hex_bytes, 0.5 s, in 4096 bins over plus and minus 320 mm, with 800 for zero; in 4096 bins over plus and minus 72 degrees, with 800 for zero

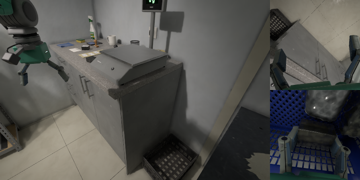R 873 468 140, 11 98 14, -82 0 58, 61. L -320 224 394, 0 100 0, -98 0 -21, 116. Base. Head -12 33. Camera 500, 0 55 84, 100 0 0

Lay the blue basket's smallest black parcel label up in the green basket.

81286C51E7D280B7EB8848047FF7FB7FD7F8800716800800800800800
